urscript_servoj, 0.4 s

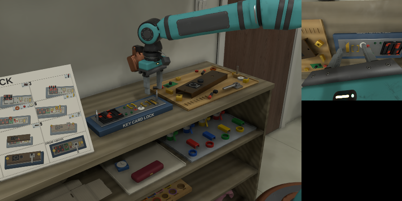R joints -14 5 97 0 78 20, 692 162 110, 0 1 -100, 10 99 1, 60. Base. Camera 32 1051 592, 54 -72 -43, -81 -59 -4
servoj([-0.2489, 0.0958, 1.6859, 0.0054, 1.3539, 0.3485])
rq_move(117)
set_base([0.000, 0.000, 0.0000])

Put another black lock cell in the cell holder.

servoj([-0.0728, -0.0472, 1.8449, 0.0010, 1.3406, 0.0217])
